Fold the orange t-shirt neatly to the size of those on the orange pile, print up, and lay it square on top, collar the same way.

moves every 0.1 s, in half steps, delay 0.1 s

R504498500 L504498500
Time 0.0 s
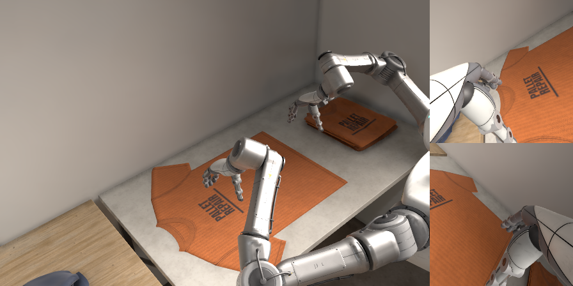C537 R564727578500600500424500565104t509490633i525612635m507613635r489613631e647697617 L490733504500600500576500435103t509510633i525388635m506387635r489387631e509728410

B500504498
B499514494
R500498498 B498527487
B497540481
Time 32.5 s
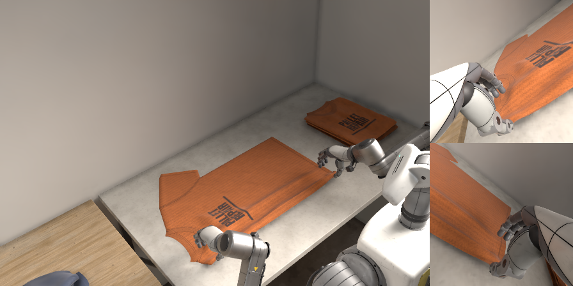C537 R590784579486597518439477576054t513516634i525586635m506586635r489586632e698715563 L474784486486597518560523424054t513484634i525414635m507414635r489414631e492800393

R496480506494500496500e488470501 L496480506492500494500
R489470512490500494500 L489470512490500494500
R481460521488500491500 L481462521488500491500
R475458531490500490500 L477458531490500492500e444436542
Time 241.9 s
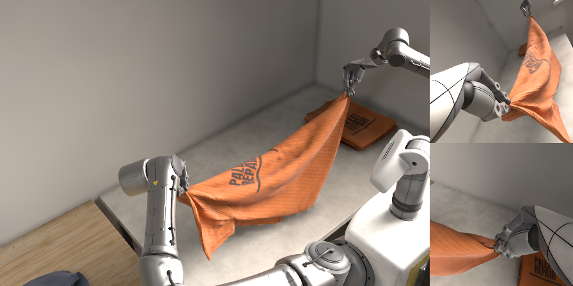C537 R601704590476594474438505578000t519551634i527558637m504550634r489551632e698699549 L457705477509597524467525409000t517457635i526445636m507449635r489449631e465678362

R451544562t505539478 L456544556t506460478e471506559
R451552562504502502500t505539478 L456552554t506460478
R451560562504502504500t505539478 L458558554t506460478
R453566562506502504500t505539478 L460564554t506460478
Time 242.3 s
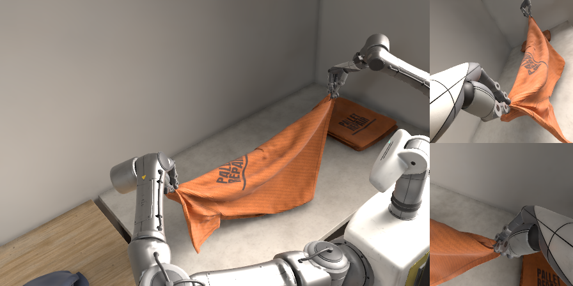C537 R590715604475594476438504578000t519551634i527558637m504550634r489551632e686710558 L448715489509597524467525409000t517457635i526445636m507449635r489449631e459681375

R455570560t505539478 L460570552t506460478
R457572558504500502500t505539478 L462572550t506460478
R458572556506500504500t505539478 L462572548t506460478
R457574558506502504500t505539478 L462572548t506460478e479536565
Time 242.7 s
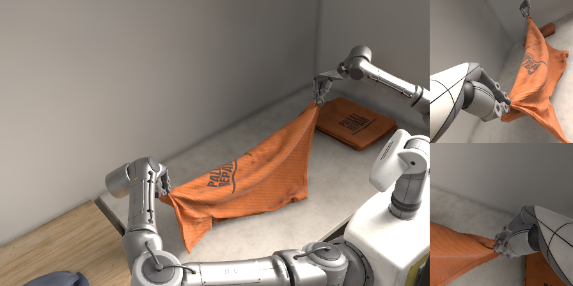C537 R580730617474594477437501578000t519551634i527558637m504550634r489551632e676720563 L439731501509597523467525409000t517457635i526445636m507449635r489449631e454687387

R459576558506502504500t505539478 L462572548t506460478e483536565
R460574556506502504500t505539478 L464572550t506460478e485540569
R460574554506502504500t505539478 L464574548t506460478e487548572
R460574554508500504500t505539478 L464572546t506460478e491550572
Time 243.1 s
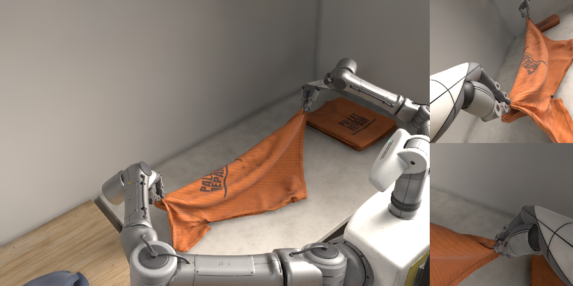C537 R570746629471594481438497578000t519551634i527558637m504550634r489551632e665729566 L431746512510597524467525409000t517457635i526445636m507449635r489449631e450696401

R462574554508500504500t505539478 L466572545t506460478e495552572
R464572552508502504500t505539478 L468570545t506460478e499550576
R466570551506502506500t505539478 L470568543502500502500t506460478
R468568547506502506500t505539478 L470566539t506460478
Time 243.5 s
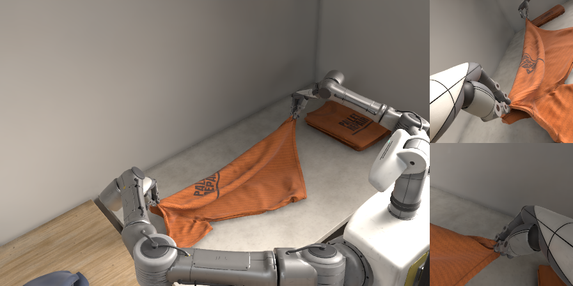C537 R561762641469594484437492578000t519551634i527558637m504550634r489551632e652736567 L423762522510597524467526409000t517457635i526445636m507449635r489449631e450706415

R468564541508502504500t505539478 L472564535t506460478
R466558537508502504500t505539478 L477558531t506460478
R469552529506502504500t505539478 L481550527t506460478
R473544521506502504500t505539478 L487544521t506460478
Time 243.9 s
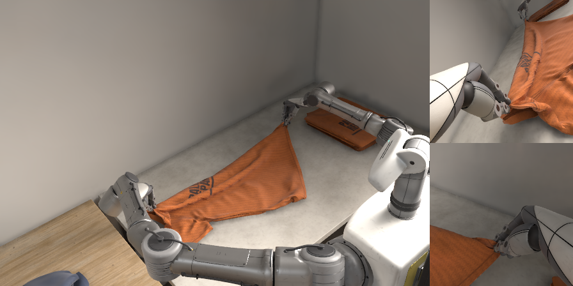C537 R553776650466593487438488577000t519551634i527558637m504550634r489551632e639740567 L417776530509597524467526409000t517457635i526445636m507449635r489449631e452717428

R479534515508502504500t505539478 L493536514t506460478
R484526509508500504500t505539478 L498526506t506460478
R490516504t505539478 L500516502t506460478
R496506498t505539478 Lt506460478
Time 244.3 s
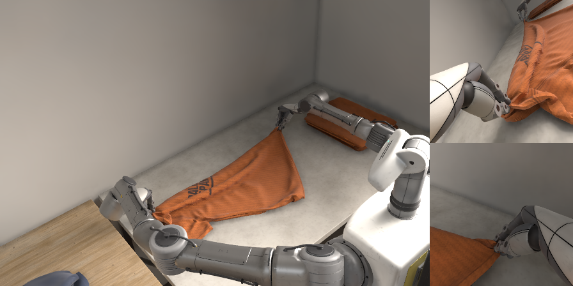C537 R548783653464593491438483577000t519551634i527558637m504550634r489551632e633743566 L415783533509597524467526409000t517457635i526445636m507449635r489449631e455721434

Rt505539478 Lt506460478
Rt505539478 Lt506460478
R502496498t505539478 Lt506460478
Rt505539478 Lt506460478
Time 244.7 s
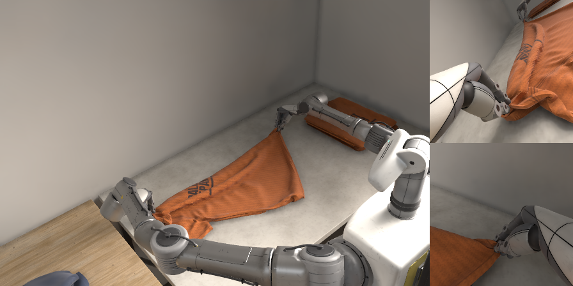C537 R548784653463593491438483577000t519551634i527558637m504550634r489551632e633743566 L415784533509597524467526409000t517457635i526445636m507449635r489449631e455722434

Rt505539478 Lt506460478
Rt505539478 L502496498t506460478
Rt505539478 L502494498t506460478
Rt505539478 Lt506460478
Rt505539478 Lt506460478
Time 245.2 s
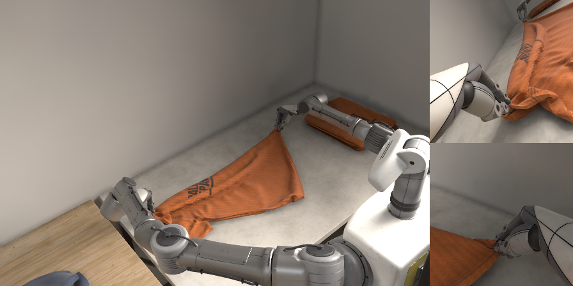C537 R548784654463593491438483577000t519551634i527558637m504550634r489551632e633743566 L415783533509597524467526409000t517457635i526445636m507449635r489449631e455721435

Rt505539478 Lt506460478
Rt505538478i492475488r500501500 Lt506460478
Rt501520489i496491496m501501498r500509501 Lt506460478
R502496496t496487500i498510500m501523503r500523502 Lt506460478
R502492496t494466500i499525499m500533502r500536501 Lt506460478
R502490496t494463501i498526498m501529501r500524499 Lt506460478
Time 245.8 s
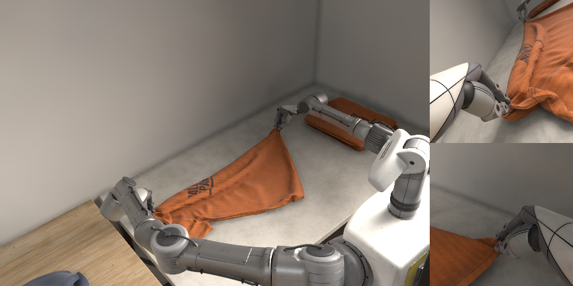C537 R548783654463593491438483577000t518547633i526564637m505562636r489566633e633743566 L415783533509597524467526409000t517457635i526445636m507449635r489449631e455721435

R502484498t496472499i499521498m502516498 Lt506460478
R500480494500502500500t498489499i499509499m502508499r500505498 Lt506460478
R501480476500504498500t500497500i500502500 Lt506460478
R502484456500506496500r500503500 Lt506460478
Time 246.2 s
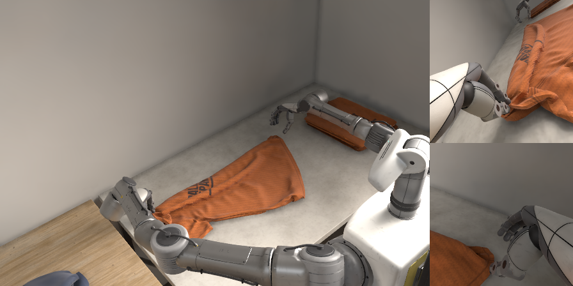C537 R548780653463593492439483577057t513514634i525588635m507586635r489586631e636743566 L415784533509597524467526409000t517457635i526445636m507449635r489449631e455721435

R503482440500506494500t500501500e546514494 Lt506460478
R501480434500508492500e544510494 Lt506460478
R501480428500508492500 Lt506460478
R499482422498510492500 Lt506460478
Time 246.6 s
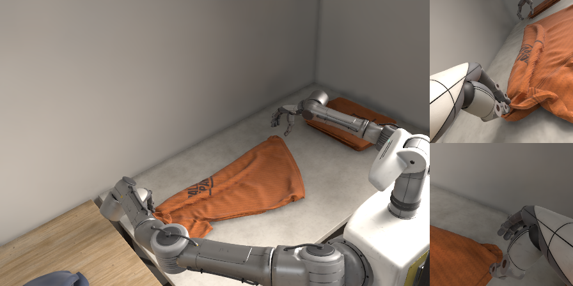C537 R548777641468595495443485581057t513514634i525587635m507587635r489588632e647746565 L415783533509597524467526409000t517457635i526445636m507449635r489449631e455722435

R500482416498510490500 Lt506460478
R500484412499510488500 Lt506460478
R500488408501510488500 Lt506460478
R500492406501512488500 Lt506460478
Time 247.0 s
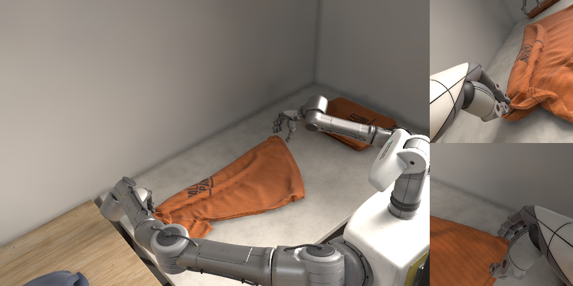C537 R549774624474597497449489585057t513514634i525587635m507587635r489588632e653749563 L415783533509597524467526409000t517457635i526445636m507449635r489449631e455721435

R500496404499512488500 Lt506460478
R500500404499512488500 Lt506460478
R500506404499512486500 Lt506460478
R500512406499510486500 Lt506460478
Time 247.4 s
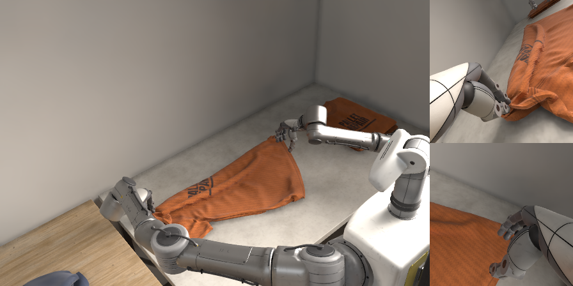C537 R549773604482598500456491590057t513514634i525587635m507587635r489588632e653753561 L415783533509597524467526409000t517457635i526445636m507449635r489449631e455721435

R498514410499510486500e474514497 Lt506460478
R498518412499510488500e468516497 Lt506460478
R500520416499510488500e466520495 Lt506460478
R501522420499510488500e462522492 Lt506460478
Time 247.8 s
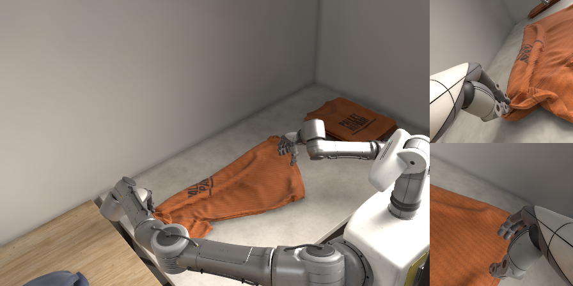C537 R549777586490599502463494593057t513514634i525587635m507587635r489588632e649757560 L415784533509597524467526409000t517457635i526445636m507449635r489449631e455722435

R501522426499510488500 Lt506460478
R499522432498508490500 Lt506460478
R499520442498506490500 Lt506460478
R500514452498506492500 Lt506460478
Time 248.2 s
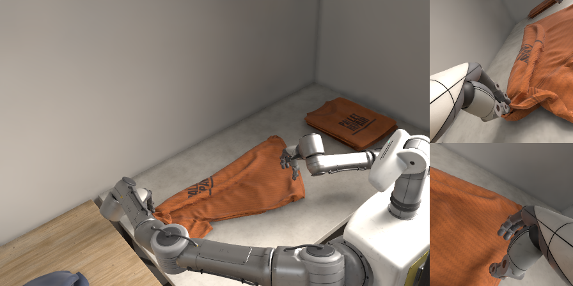C537 R550781571496600502470497595057t513514634i525587635m507587635r489588632e642761558 L415783533509597524467526409000t517457635i526445636m507449635r489449631e455721435

R501508472 Lt506460478
Lt506460478
Lt506460478
Lt506460478
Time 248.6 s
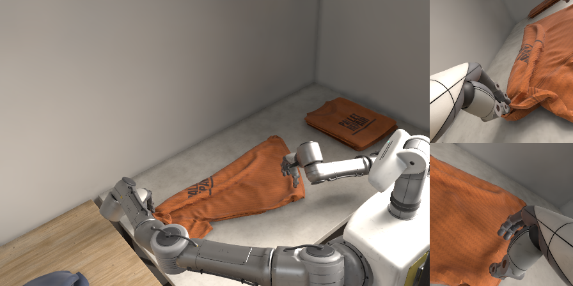C537 R550783566499600502472498596057t513514634i525587635m507587635r489588632e640763557 L415783533509597524467526409000t517457635i526445636m507449635r489449631e455721435

Lt506460478
Lt506460478
Lt506460478
R502500500 Lt506460478
Lt506460478
Lt506460478
R502498500 Lt506460478
Lt506460478
R502502500t500501500r500497500 Lt506460478
R502508500t500507500i500496500m499498500 Lt506460478
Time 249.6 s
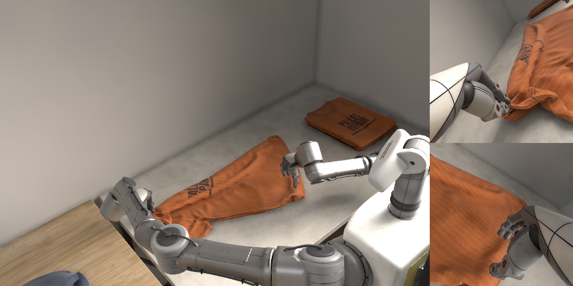C537 R550783566499600502472498596057t513515634i525587635m507587635r489588632e640763557 L415784533509597524467526409000t517457635i526445636m507449635r489449631e455721435

R504514500500498500500t500502500i500498500r500499500 Lt506460478
R506518502t500505500i500497500m500498500r500499500 Lt506460478
R506520504500498500500t500499500i500499500 Lt506460478
R504522504500498500500t500499500 Lt506460478
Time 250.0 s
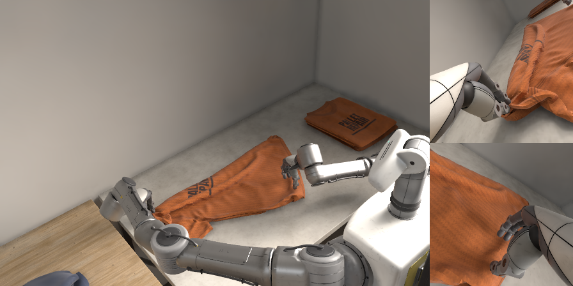C537 R550787567500600501470499596050t513519634i525584635m507585635r489585632e642764556 L415783533509597524467526409000t517457635i526445636m507449635r489449631e455721435

R504522502 Lt506460478
R506522502500498500500 Lt506460478
R506520502 Lt506460478
R504516502502498502500 Lt506460478
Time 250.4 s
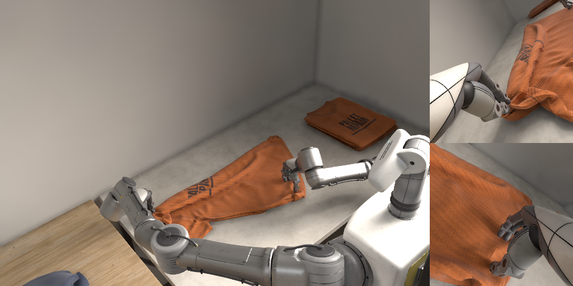C537 R551792567500600501469499595051t513517634i525584635m507585635r489585632e644766555 L415784533509597524467526409000t517457635i526445636m507449635r489449631e455721435

R502510500 Lt506460478
Lt506460478
R502504500i500501500 Lt506460478
Lt506460478
Lt506460478
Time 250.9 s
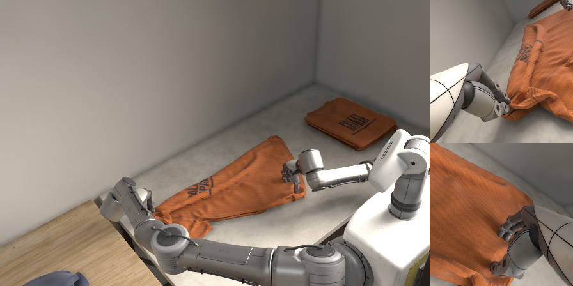C537 R551793568499600502469498595052t513517634i525584635m507585635r489585632e645766554 L415783533509597524467526409000t517457635i526445636m507449635r489449631e455722435

Lt506460478
Rt500501500i500499500m500499500r500498500 Lt506460478
Rt501505500i500495500m500496500r500495500 Lt506460478
Rr500495500 Lt506460478
Ri500495500m500496500r500495500 Lt506460478
Rt501504500i500495500m500496500r500494500 Lt506460478
Ri500495500m500496500r500494500 Lt506460478
